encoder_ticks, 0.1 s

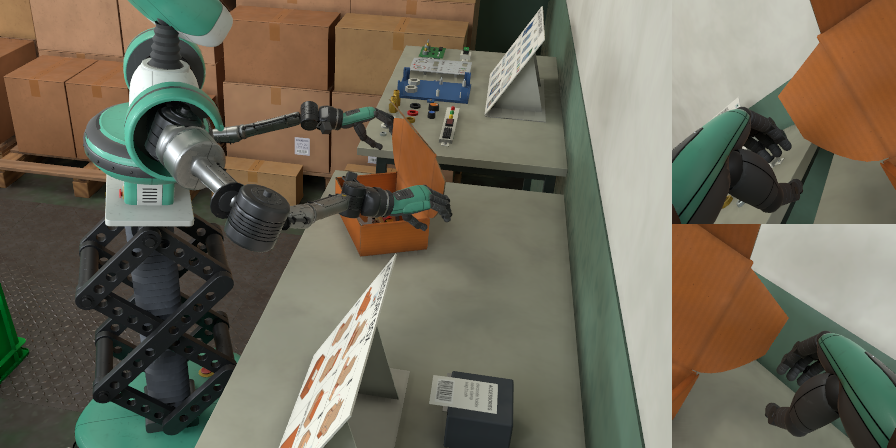R joints 73 69 -89 115 -12 -42 103, 593 -237 143, 61 11 -79, 79 -1 61, 36, tips 15 21 124, 21 73 125, 4 73 125, -12 73 122, -27 75 109. L joints 15 29 -12 107 6 -30 31, 622 223 142, 68 -14 -72, -73 0 -68, 36, tips 15 -21 124, 21 -72 125, 4 -73 126, -12 -73 122, -28 -75 109. Torso joints 248. Base. Camera 8 -1671 993, 21 84 -49, 97 -24 2
2875,2832,1030,3353,1906,1573,3217,36,15,21,124,21,73,125,4,73,125,-12,73,122,-27,75,109,2218,2382,1915,3271,2112,1710,2403,36,15,-21,124,21,-72,125,4,-73,126,-12,-73,122,-28,-75,109,248,0,0,2048

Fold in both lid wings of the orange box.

2820,2774,1063,3270,1738,1589,3333,36,15,21,124,21,73,125,4,73,125,-12,73,122,-28,75,109,2225,2362,1914,3248,2091,1743,2402,36,15,-21,124,21,-73,125,4,-73,126,-12,-73,122,-28,-75,109,248,0,0,2048
